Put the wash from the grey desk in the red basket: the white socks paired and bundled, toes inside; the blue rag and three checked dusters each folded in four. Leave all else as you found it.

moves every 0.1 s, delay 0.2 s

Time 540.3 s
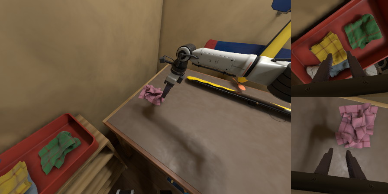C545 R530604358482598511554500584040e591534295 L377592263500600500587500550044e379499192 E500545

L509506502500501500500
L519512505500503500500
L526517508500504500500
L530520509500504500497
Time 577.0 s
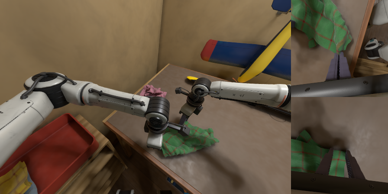C545 R556632325500600500574500567037e612542281 L513621294508600505475507403002e434545302 E500545

hold
R501504500500500500490
R501504500500500500490
R501504499500501500490
R501504499500501500490
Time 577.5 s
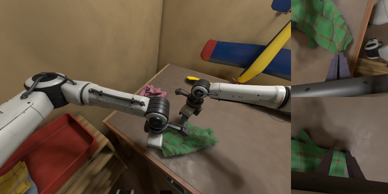C545 R556632325499600500574500567035e612542281 L513621294508600505475507403002e434545302 E500545

R501504499500500500490
R501504499500500500490
hold
R501504499500500499491
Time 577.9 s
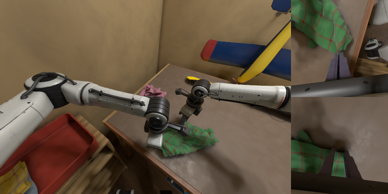C545 R556632325499600500574500567018e613542281 L513621294508600505475507403002e434545302 E500545

R501504499500500499491
R501504499500500500491
hold
R502504500500500500495
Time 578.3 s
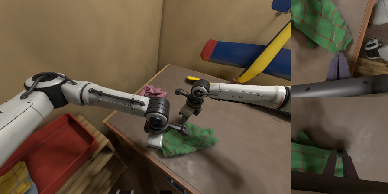C545 R556632325499600500574500567007e612542281 L513621294508600505475507403002e434545302 E500545

hold
hold
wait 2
R502494499499502500500 L499494501500506501500
R502483499499504501500 L498488502500511501500
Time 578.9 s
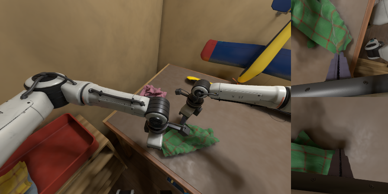C545 R556632325499600500574501567003e613542281 L513621294508600505475507403002e434545302 E500545

R502471499498506502500 L497482504500515501500
R501464499498507502500 L497478504500517502500
R501463498498508502500 L497476506500518502500
R500464498498508502500 L497476506500519502500
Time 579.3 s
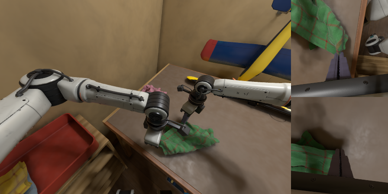C545 R556622325497600498578504562002e615538278 L512614295507600504458507410002e433541302 E500545

R500466498498508503500e504486495 L496477508502518502500
R500469499499509503500e506486493 L496476509503517501500
R500471499501510502500 L495475511503517501500
R500471499501510502500 L494475514503517501500
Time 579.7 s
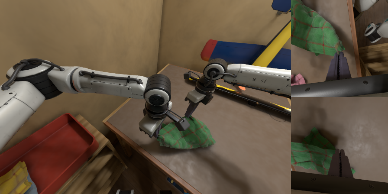C545 R556606324492600497586509550002e617532276 L510603298506600505432507427002e432535302 E500545

R499472498502510503500 L493475516504516500500
R500472499503511503500 L493473517505516499500
R500472499503511503500 L493473517505517500500
R500472500503511503500 L492473518505517501500
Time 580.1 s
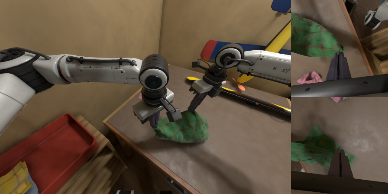C545 R556595323488599501592510537002e620529271 L508593304507599508417511445002e427529301 E500545

R500472500503511502500 L493473520504517501500
R499471501504511502500 L493474521504517501500
R498471503504512502500 L494473523505517501500
R497471505505512501500e498486497 L494472525506517501500
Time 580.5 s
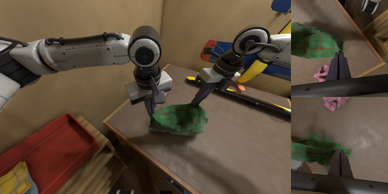C545 R556580323485598510597513520002e622525268 L504579314510599514405513472002e424524300 E500545

R495472507505512501500 L494473527507516501500e493488495
R494472508506511501500 L494474529507516500500e492488495
R494474509507511500500 L494475532507516500500
R493477511507511500500 L494478534508515500500
